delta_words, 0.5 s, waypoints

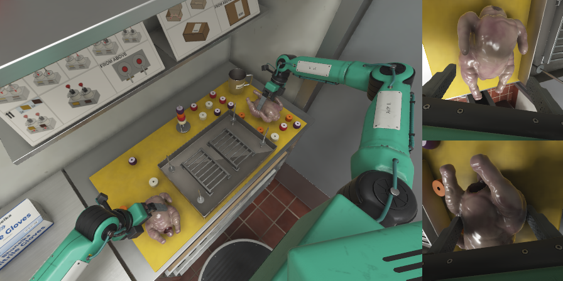R 253 803 685, -29 91 -29, 65 41 64, 97. L -199 732 147, 33 91 23, 76 -40 51, 110. Base. Camera 856, 0 86 52, 100 0 0

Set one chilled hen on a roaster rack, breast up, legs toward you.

R right 0 tipaway 0 close 27 L left 9 down 4 near 2 ccw 2 close 1 B500500500
